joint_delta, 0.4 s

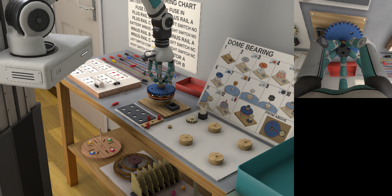R joints -56 45 100 0 35 -38, 366 449 109, 0 0 -100, -7 100 0, 28, tips 0 -23 147, 22 -6 146, 12 17 146, -12 18 146, -22 -6 146. Torso joints 815. Base. Camera 686 -938 682, -24 87 -42, 96 27 0

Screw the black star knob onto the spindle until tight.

R502500500508498978485t500516492i481504490m489483489r508481489l522504489
